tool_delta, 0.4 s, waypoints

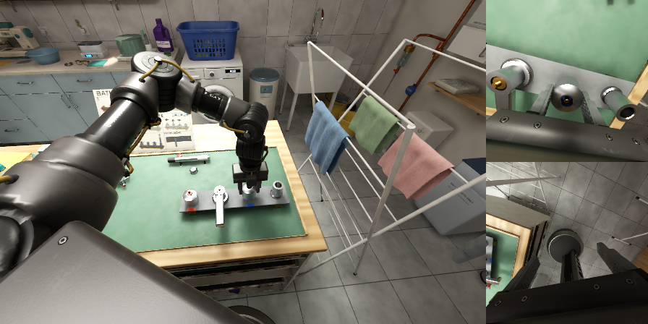R 394 325 57, 0 100 0, 64 0 -77, 110. L 22 558 399, 0 100 0, 99 0 11, 51. Base. Camera 650, 0 72 69, 100 0 0

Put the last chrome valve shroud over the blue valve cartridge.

R500500500 L500500510500500500490 B500500500
